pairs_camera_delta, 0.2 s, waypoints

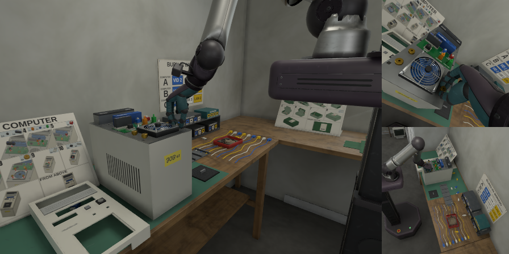R -42 -11 675, 1 96 26, -76 -17 63, 10, tips 15 33 125, 24 59 126, 6 59 126, -10 40 66, -22 39 59. Base. Camera 422, 0 -97 -26

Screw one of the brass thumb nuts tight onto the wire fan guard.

position x=+1 y=+0 z=+0 rotation rx=+0.0 ry=-0.1 rz=-0.1 grip=-10 thumb thumb_x=+1 thumb_y=+10 thumb_z=-3 index index_x=-1 index_y=-3 index_z=-2 middle middle_x=+0 middle_y=-3 middle_z=-2 ring ring_x=+0 ring_y=+0 ring_z=-2 little little_x=+1 little_y=+0 little_z=-2 | base forward=+0 left=+0 turn_left=+0.0
